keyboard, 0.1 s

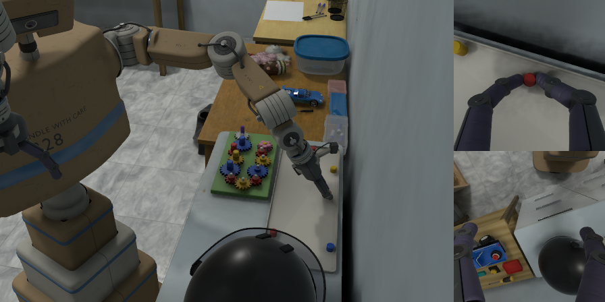R -326 499 546, 0 100 0, 56 0 83, 126, tips 0 -74 146, 0 74 147. L 261 835 934, 52 85 7, 14 0 -99, 13, tips 0 16 146, 0 -14 147. Base. Camera 856, 0 60 80, 100 0 0

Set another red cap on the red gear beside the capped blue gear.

L> x13 index 0 -1 1
